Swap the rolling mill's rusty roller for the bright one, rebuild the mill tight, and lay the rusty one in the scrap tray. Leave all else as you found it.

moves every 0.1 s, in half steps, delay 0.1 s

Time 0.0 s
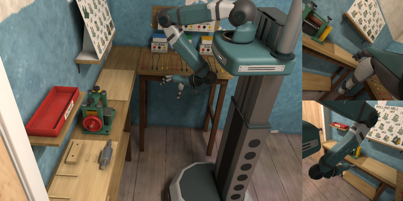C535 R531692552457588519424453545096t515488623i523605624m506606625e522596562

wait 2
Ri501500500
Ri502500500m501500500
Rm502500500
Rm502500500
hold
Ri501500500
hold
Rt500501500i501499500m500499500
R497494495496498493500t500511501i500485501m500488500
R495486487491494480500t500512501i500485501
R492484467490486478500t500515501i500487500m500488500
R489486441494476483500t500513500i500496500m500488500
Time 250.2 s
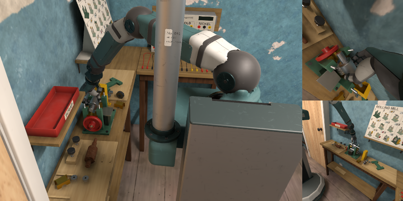C535 R436684510531590532405531505036t516522624i525573625m506573625e494565453

R501506498505498505500
R502504500502498501500
R500502500
R502500500
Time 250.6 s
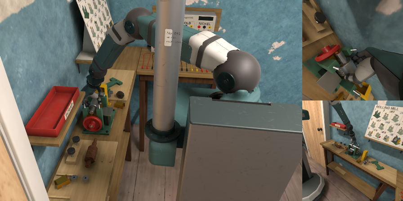C535 R436686510529589535404529505036t516522624i525573625m506573625e494566453

R502498500
hold
R500496500
hold
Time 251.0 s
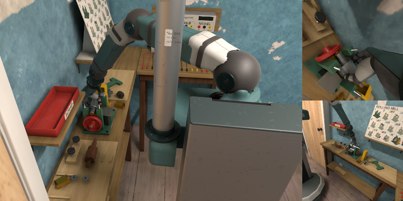C535 R436687510528589535404528505036t516522624i525573625m506573625e494566453

R502498500
R502506500
R500514500
R500512500
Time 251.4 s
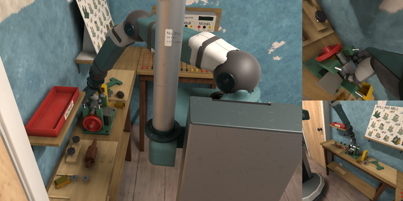C535 R436689510529589535404529505036t516522624i525573625m506573625e494568453

R500506500
R500500498
hold
hold
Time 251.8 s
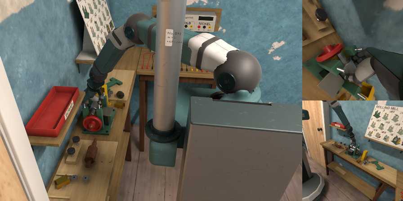C535 R436690510528589535404528505035t515522624i525573625m506573625e494570453

R502504500t500523494i498488498m500488497
Rt501500500i500500501m500499500
Rt500498500i500502500m500502500
Rt500497500i500504500m500504500
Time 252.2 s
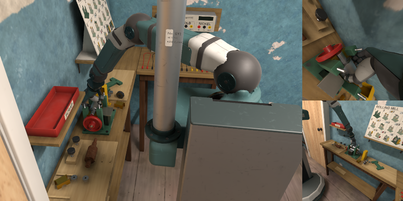C535 R436690510528589535404528505038t515520625i524574626m506573625e494570453

Rt500489499i500511499m500511500
Rt500488500m500512500
Rt500492500i500505500m500505500
Rt500499500
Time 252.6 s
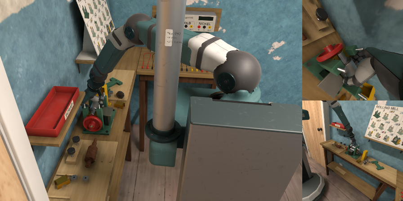C535 R436691510528589535404528505059t515510624i524583625m506584625e494570453

hold
Rt500502500
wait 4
R500500500
hold
hold
R500478500t500505500i500495500m500495500
R500454500
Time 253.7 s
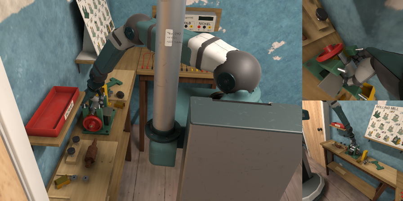C535 R436691510528589535404528505057t515511624i524583626m506583625e494571453

R500440500t500505500i499495500m500495500
R503440497500502502500t500504500
R514452482498512507500t501514498i499493499m500493498
R527470467497520513500t500503500i500497500m500498500
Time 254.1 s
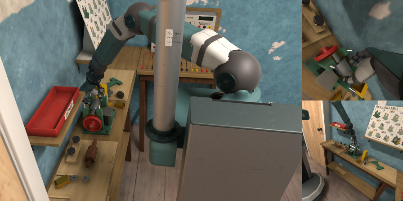C535 R436680509528589535404528506046t515516624i524577626m506577625e495560452

R535486456496526517500t500498500i500501500m500501500
R537496452495528520500
R536502446493528522500
R530506439491526523500
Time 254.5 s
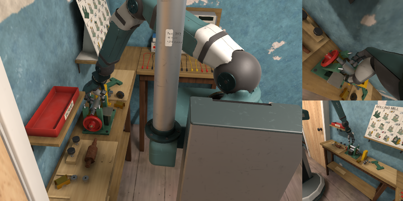C535 R442676500522594528404516522042t515519624i523576625m506576625e497548450

R519510427489524521500
R506516418487522522500
R493520413486518520500
R483522414485514516500
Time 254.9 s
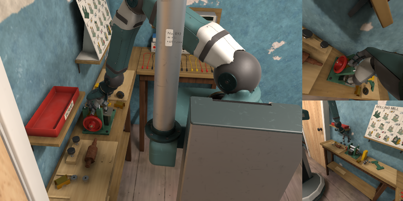C535 R446678484509598518408501540044t515517624i523577625m506577625e496544446

R477522423486508512500
R475520432488506509500
R472522429486506510500
R468526421484506510500
